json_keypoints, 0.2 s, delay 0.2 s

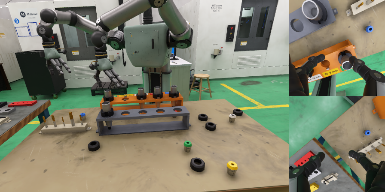R 478 -438 268, 1 1 -100, 12 99 1, 54, tips 0 -37 144, 23 102 129, 0 35 146, -23 101 131. L 454 -101 212, 0 0 -100, -3 -100 0, 54, tips 0 37 145, 23 -101 131, 0 -35 147, -23 -99 132. Base. Camera 1100 418 450, -85 -39 -36, -40 92 -5
{"right": {"points": [476.7, -439.3, 387.8, 473.3, -474.9, 267.5, 481.8, -401.8, 268.1], "thumb": [0.0, -36.6, 144.3], "index": [23.0, 102.2, 128.9], "middle": [0.0, 34.8, 146.2], "ring": [-23.0, 100.7, 131.0]}, "left": {"points": [454.1, -100.9, 331.6, 452.8, -138.4, 211.7, 455.4, -64.4, 211.5], "thumb": [0.0, 37.0, 144.5], "index": [23.0, -100.8, 130.7], "middle": [0.0, -34.8, 146.7], "ring": [-23.0, -99.3, 132.2]}, "base": [0.0, 0.0, 0.000]}

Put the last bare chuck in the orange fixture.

{"right": {"points": [477.2, -439.3, 387.6, 473.7, -475.3, 267.3, 482.3, -401.4, 268.0], "thumb": [0.0, -36.9, 144.4], "index": [23.0, 102.3, 128.8], "middle": [0.0, 35.9, 146.2], "ring": [-23.0, 102.8, 128.8]}, "left": {"points": [537.1, -49.2, 332.7, 530.4, -85.7, 212.7, 544.5, -12.8, 212.7], "thumb": [0.0, 36.8, 144.6], "index": [23.0, -102.0, 129.4], "middle": [0.0, -35.2, 146.8], "ring": [-23.0, -103.8, 128.0]}, "base": [0.0, -0.1, -0.001]}
